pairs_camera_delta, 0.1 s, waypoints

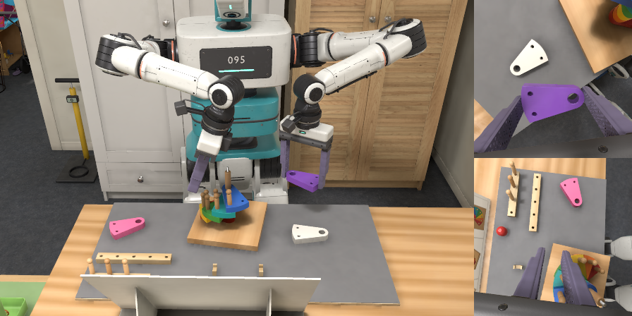R -101 59 1149, -31 76 57, 10 -57 82, 27. L 178 53 1287, 2 85 53, -86 -26 45, 96. Base. Camera 1681, -1 -85 -53

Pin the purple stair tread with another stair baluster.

R: position x=-65 y=+57 z=-16 rotation rx=-0.3 ry=-1.7 rz=-0.3 | L: position x=-70 y=-32 z=-41 rotation rx=+0.4 ry=+3.0 rz=+1.9 grip=-9 | base forward=+0 left=+0 turn_left=+0.0
